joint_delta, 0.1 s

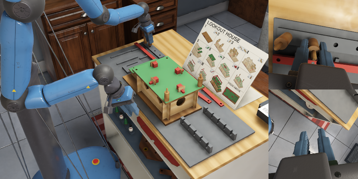R joints -11 -26 132 0 -81 -69, 363 -159 209, 42 9 -90, 90 -19 40, 20. L joints 48 22 59 4 -69 -19, 435 596 71, 18 11 -98, 51 -86 0, 21. Torso joints 833. Base. Camera 430 -1030 1063, -5 76 -65, 100 3 -5

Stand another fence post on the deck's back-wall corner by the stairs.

R502499500501500499500 L489457618499425500480 B500500500
